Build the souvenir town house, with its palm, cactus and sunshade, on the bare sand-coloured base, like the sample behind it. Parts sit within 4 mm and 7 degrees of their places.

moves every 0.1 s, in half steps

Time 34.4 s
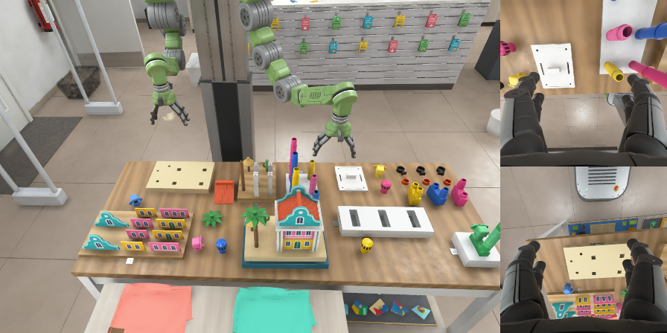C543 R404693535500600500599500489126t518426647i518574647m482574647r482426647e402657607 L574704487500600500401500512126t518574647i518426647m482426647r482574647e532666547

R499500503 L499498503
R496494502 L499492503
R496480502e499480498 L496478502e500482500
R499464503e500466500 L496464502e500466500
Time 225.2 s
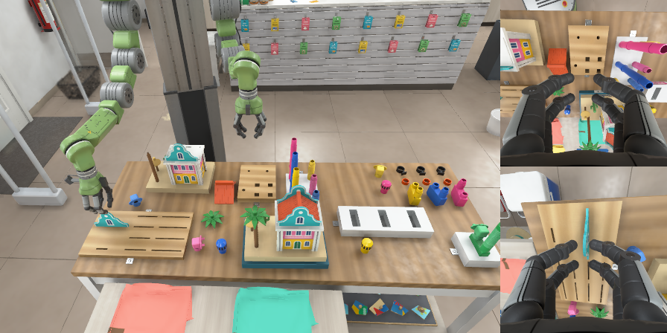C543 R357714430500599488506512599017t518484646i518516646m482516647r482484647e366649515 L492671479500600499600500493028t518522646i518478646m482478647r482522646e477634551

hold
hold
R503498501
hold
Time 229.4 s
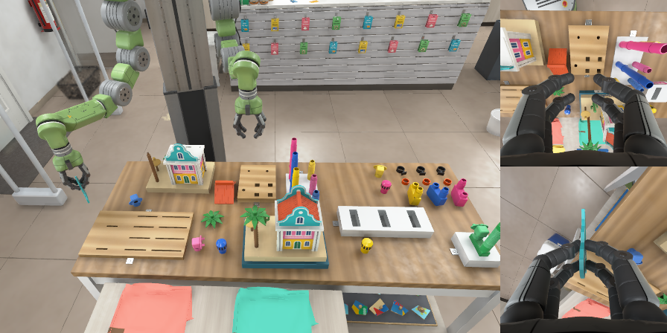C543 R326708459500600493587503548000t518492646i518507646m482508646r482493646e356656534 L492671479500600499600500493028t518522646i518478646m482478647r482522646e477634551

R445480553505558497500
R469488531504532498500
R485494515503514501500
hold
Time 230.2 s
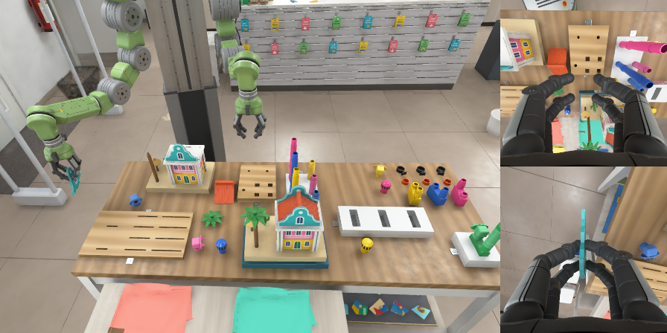C543 R317706466500600496598501521000t518492646i518507646m482508646r482493646e354656536 L492671479500600500600500493028t518522646i518478646m482478647r482522646e477634551

B503509500
B507517500
B510524500
B512530500
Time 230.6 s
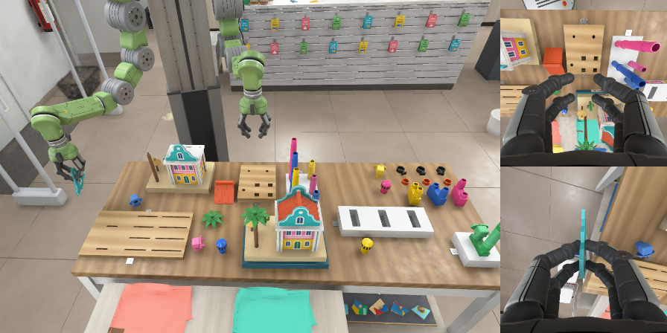C543 R322706466500600496598501521000t518492646i518507646m482508646r482493646e361656535 L496671478501600499600499493028t518522646i518478646m482478647r482522646e484634549

B514535501
B517541501
B519546500
B520551500
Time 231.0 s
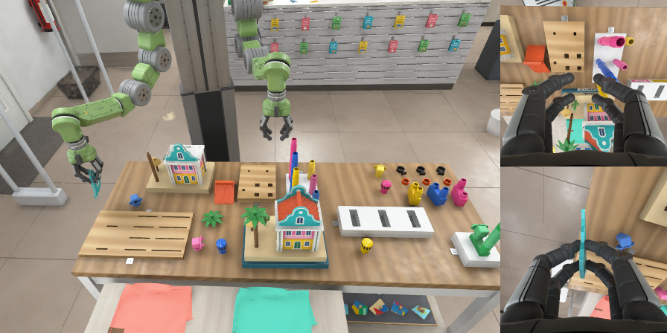C543 R343706461500600496598501521000t518492646i518507646m482508646r482493646e380656531 L518671474500600499600500493028t518522646i518478646m482478647r482522646e503634546

B522555500
B524558501
B525561501
B526564501
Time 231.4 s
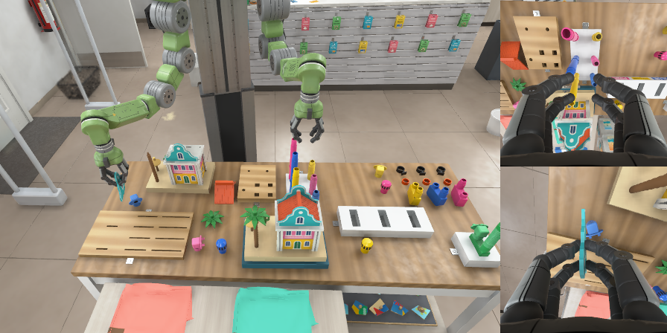C543 R367706457500600496598501521000t518492646i518507646m482508646r482493646e407656526 L542671470500600499600500493028t518522646i518478646m482478647r482522646e530634541

B526565500
B526565500
B526566500
B527565501
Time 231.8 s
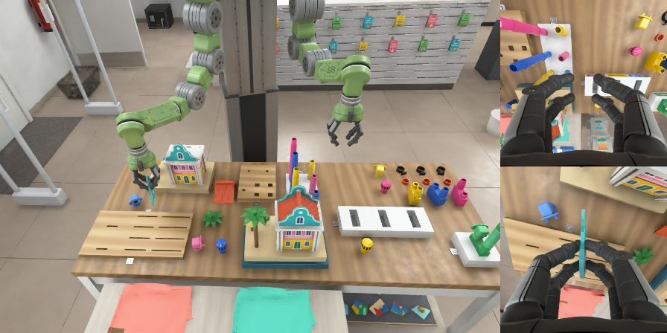C543 R398706451500600496598501521000t518492646i518507646m482508646r482493646e438656520 L573671464500600500600500493028t518522646i518478646m482478647r482522646e561634536

B526564501
B525561500
B524559500
Ri500477487m500476487r500525486 B523555501
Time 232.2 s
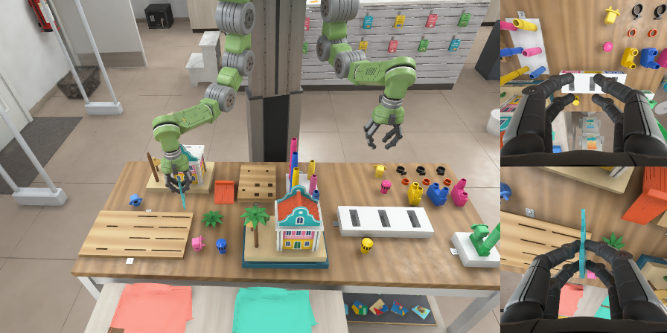C543 R431706445499600496598501521000t518492646i518507646m482508646r482493646e467656515 L606671458500600500600500493028t518522646i518478646m482478647r482522646e590634530

B521551501
B519547500
B516542500
B514536500
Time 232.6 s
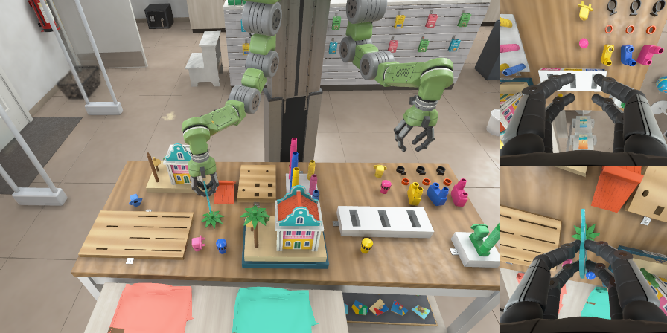C543 R454705441499600496598502521000t518492646i518507646m482508646r482493646e489656511 L629671454500600500600500494028t518522646i518478646m482478647r482522646e613634527

B512530500
B510524500
B508518500
B505511500
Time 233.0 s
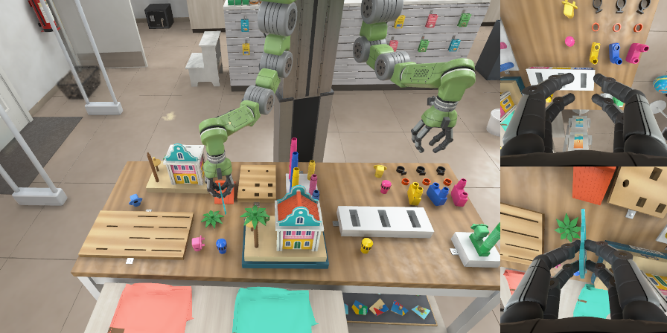C543 R466705439499600496598502521000t518492646i518507646m482508646r482493646e501656509 L641671452500600499600500494028t518522646i518478646m482478647r482522646e624634524

hold
hold
hold
hold
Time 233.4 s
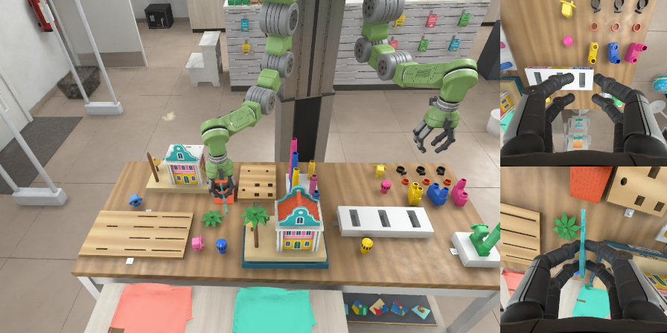C543 R466706438499600496598501522000t518492646i518507646m482508646r482493646e502656508 L641671452500600500600500494028t518522646i518478646m482478647r482522646e625634524

hold
hold
hold
hold
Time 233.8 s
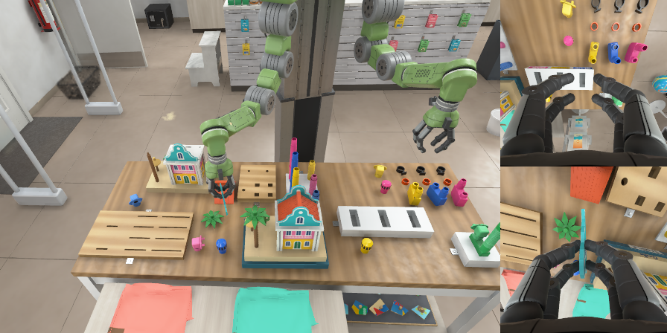C543 R466706438500600496598501521000t518492646i518507646m482508646r482493646e502656508 L641671452500600500600500494028t518522646i518478646m482478647r482522646e625634524

hold
hold
R475466525502530499500
R449432548504560498500
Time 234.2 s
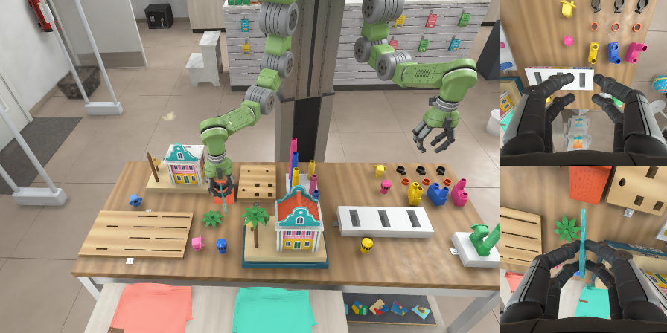C543 R464703440500600496599501513000t518492646i518507646m482508646r482493646e502655509 L641671452500600500600500494028t518522646i518478646m482478647r482522646e625634524

R437416560504576498500
R435412565505580497500
R435414565506580499500e471438509
R435418568506580499500e475422513
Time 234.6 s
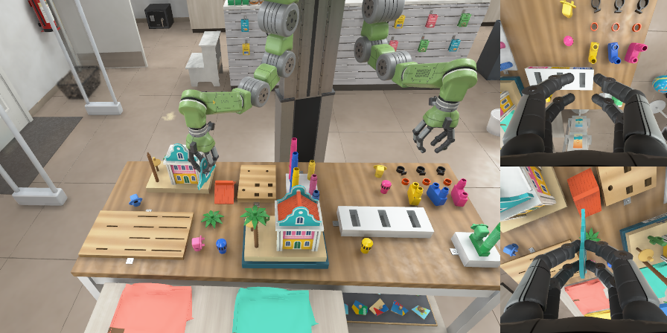C543 R450685453500600499590500456000t518492646i518507646m482508646r482493646e496646511 L641671452500600500600500494028t518522646i518478646m482478647r482522646e625634524

R435420572507582501500e476418518
R437424576505582502500e476430518
R438432582505582502500
R440446590506580503500
